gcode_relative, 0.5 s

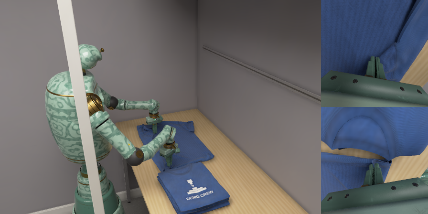R 446 -177 53, -1 0 -100, -88 -47 1, 3. L 492 269 32, -1 -1 -100, -100 -10 1, 2. Base. Camera -16 -1559 1072, 27 87 -41, 95 -31 -4

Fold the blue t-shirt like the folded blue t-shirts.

T1 G91 G1 X0.0 Y0.0 Z0.0 A0.0 B0.0 C0.0 S0.3
T2 G91 G1 X25.6 Y10.1 Z11.7 A0.3 B-0.3 C16.5 S0.0
